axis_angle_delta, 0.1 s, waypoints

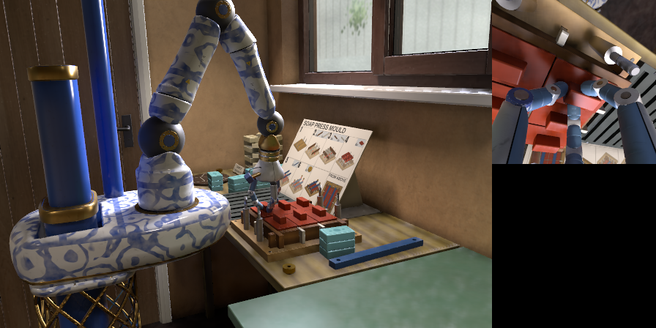R 366 81 72, -1 14 -99, 1 99 14, 19, tips 0 -17 146, 16 9 146, -15 9 146. Base. Camera -98 -1037 468, 33 92 -21, 94 -35 -4

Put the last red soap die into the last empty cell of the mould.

position: 0.1 -0.1 -0.3; rotation: 0.25 -0.43 -0.87 0.1; gripper: 0.5; thumb: 0.0 1.1 -0.5; index: -1.6 -0.8 -0.9; middle: 1.7 -0.9 -1.0
base: 0.0 -0.1 0.0
